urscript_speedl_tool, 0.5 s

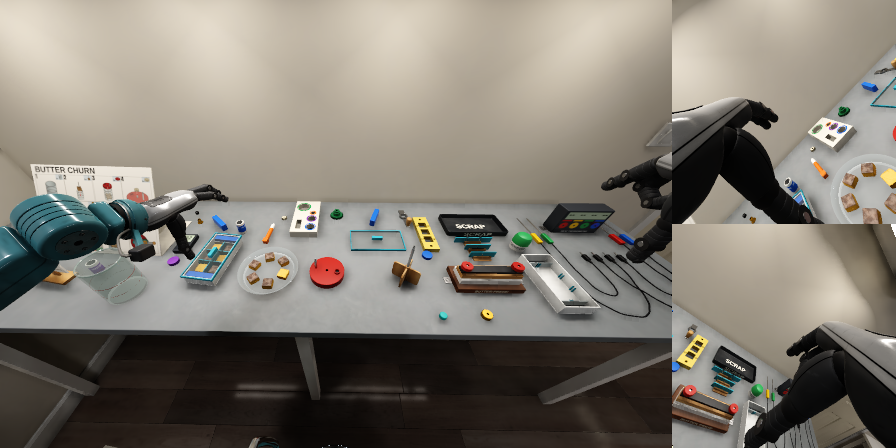R 407 196 249, 14 93 33, 25 -36 90, 72, tips 15 -12 123, 16 106 124, 6 44 74. L -287 331 383, 18 91 37, -26 40 -88, 96, tips 15 26 116, 21 -119 116, 4 -120 117. Base. Head 8 40. Camera 597, 0 65 76, 100 0 0

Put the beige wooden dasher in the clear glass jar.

speedl(in_tool([0.000, 0.000, 0.000, 0.00, 0.00, 0.00]), a=5) # right
rq_move(65) # right
set_thumb([0.000, 0.000, 0.000]) # right
set_index([0.000, 0.000, 0.000]) # right
set_middle([0.000, 0.000, 0.000]) # right
speedl(in_tool([0.090, -0.005, 0.020, 0.03, 0.04, 0.36]), a=5) # left
rq_move(0) # left
set_thumb([0.000, 0.000, 0.000]) # left
set_index([0.000, 0.000, 0.000]) # left
set_middle([0.000, 0.000, 0.000]) # left
set_base([0.000, 0.000, 0.000])
set_head([0.00, 0.00])
